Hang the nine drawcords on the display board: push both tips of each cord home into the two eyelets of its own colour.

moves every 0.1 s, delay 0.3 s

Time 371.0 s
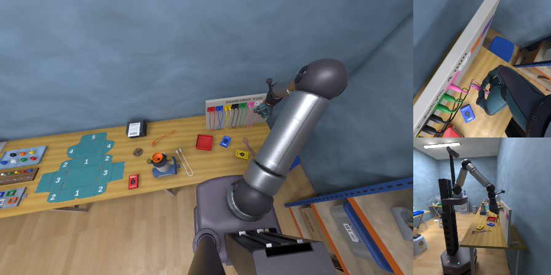C559 R576670396440580508580558517000t518537607i519554609m507545562r490544555l478542551e565554321

hold
hold
hold
hold
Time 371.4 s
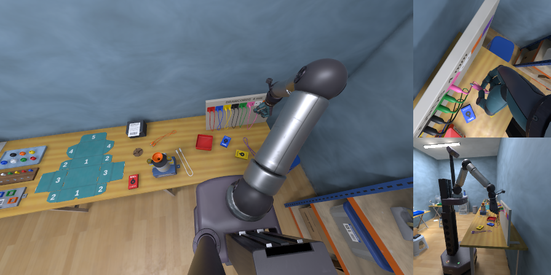C559 R576670397440580508580558517000t518537607i519554609m507545562r490544555l478542551e565554321

hold
hold
hold
hold
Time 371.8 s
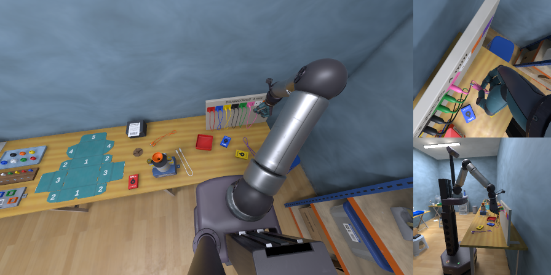C559 R576670397440580508580558517000t518537607i519554609m507545562r490544555l478542551e565554321

hold
hold
hold
hold
